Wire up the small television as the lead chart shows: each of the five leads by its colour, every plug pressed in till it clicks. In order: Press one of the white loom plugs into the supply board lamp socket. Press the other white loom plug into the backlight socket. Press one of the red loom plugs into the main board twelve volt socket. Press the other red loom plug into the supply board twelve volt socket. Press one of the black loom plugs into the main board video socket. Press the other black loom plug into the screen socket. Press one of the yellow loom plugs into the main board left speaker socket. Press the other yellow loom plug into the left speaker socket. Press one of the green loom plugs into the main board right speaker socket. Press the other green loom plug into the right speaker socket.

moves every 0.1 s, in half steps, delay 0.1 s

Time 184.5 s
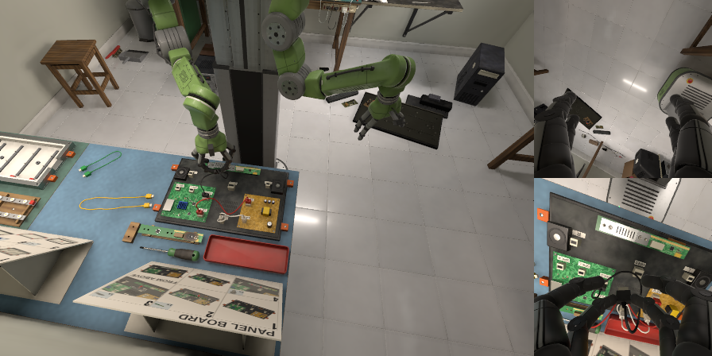C557 R460673379501599489599501514044t518470630i518530631m482517645r482484645e425611454 L601661415523596514405525480126t518574647i518426647m482426647r482574647e524631438

R533560509468530497500
R517548507473522499500
R507534504482516499500
R503520503488510499500
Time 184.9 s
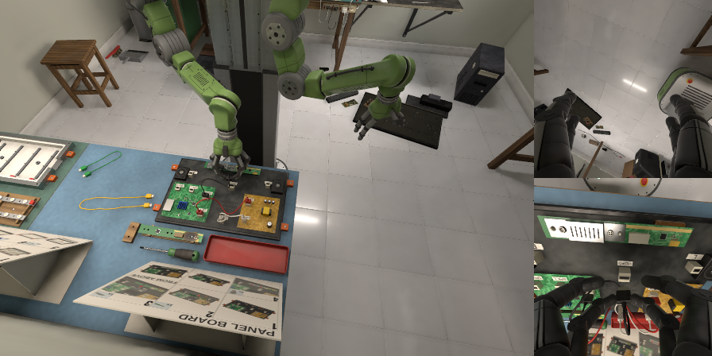C557 R468685379497594467600500492044t518470630i518530631m482517645r482484645e421616459 L601661415523596514405525480126t518574647i518426647m482426647r482574647e524631438

R501510502
R499504502496502499500
R498500501498500499500
hold
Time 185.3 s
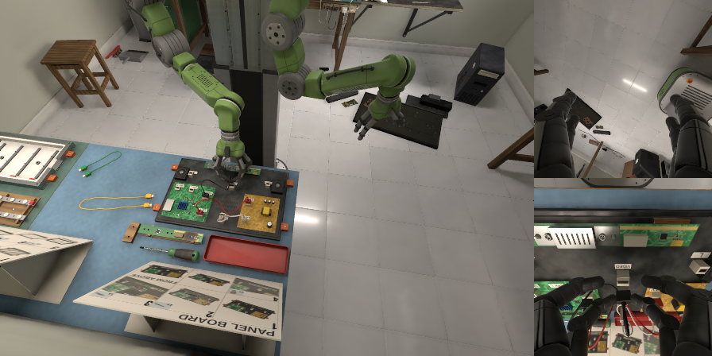C557 R469688380496592462599499487044t518470630i518530631m482517645r482484645e421617460 L601661415523596514405525480126t518574647i518426647m482426647r482574647e524631438

hold
R500500500
hold
R500502500
R498504501502502501500
R498506499502504499500
